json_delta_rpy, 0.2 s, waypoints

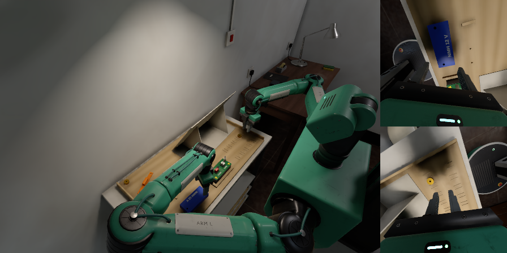R 418 -305 126, 1 1 -100, -95 31 -1, 24. L 408 155 114, 1 1 -100, 88 -48 0, 70. Camera 137 567 882, 47 -59 -65, -79 -62 -1

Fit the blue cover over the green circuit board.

{"right": {"position": {"x": 0.2, "y": -0.1, "z": -0.3}, "rotation": {"roll": -0.1, "pitch": 0.0, "yaw": 0.0}}, "left": {"position": {"x": 8.6, "y": 35.8, "z": -48.8}, "rotation": {"roll": -0.1, "pitch": -0.1, "yaw": 22.9}}}
